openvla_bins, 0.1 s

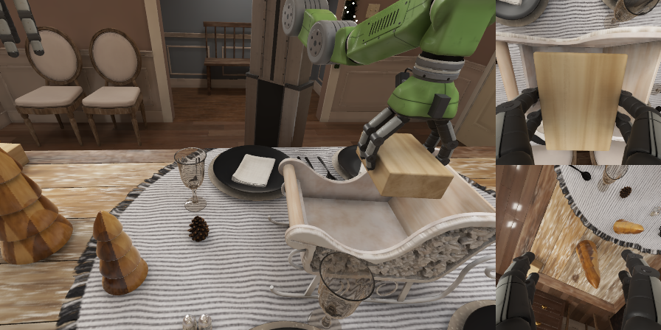R -435 -241 507, -4 83 56, 57 48 -67, 126, tips 18 -74 147, 18 74 147, -18 74 147, -18 -74 147. L 276 -10 478, -3 83 56, 100 5 -3, 93, tips 18 56 147, 18 -53 147, -18 -53 147, -18 56 146. Camera 548, 3 -83 -56

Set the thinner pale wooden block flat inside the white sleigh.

128 128 128 128 128 128 255 128 128 128 128 128 128 128 128 128 128 128 128 129 140 135 128 128 128 158 128 128 128 128 128 128 128 128 128 128 128 128
